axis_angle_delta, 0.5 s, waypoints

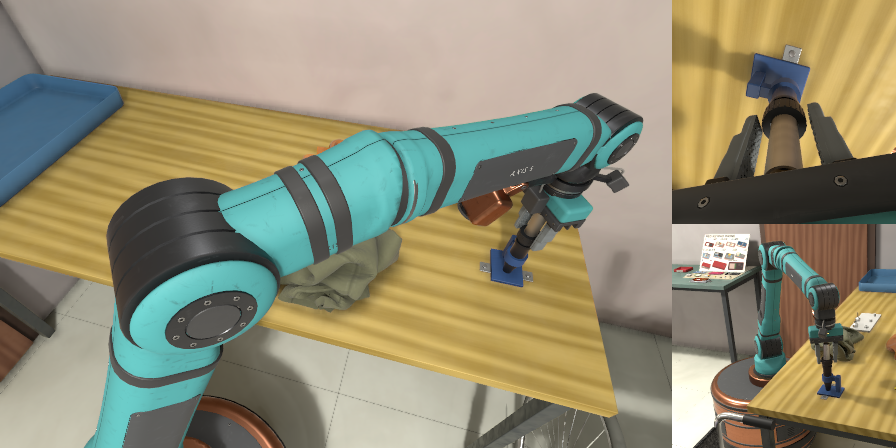R 509 -674 129, 0 0 -100, -95 -31 0, 45. Base. Camera 39 -353 653, 66 6 -75, 10 -100 1

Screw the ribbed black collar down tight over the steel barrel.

position: -0.1 0.0 0.0; rotation: 0.17 0.55 -0.82 0.5; gripper: 3.0
base: 0.0 0.0 0.0
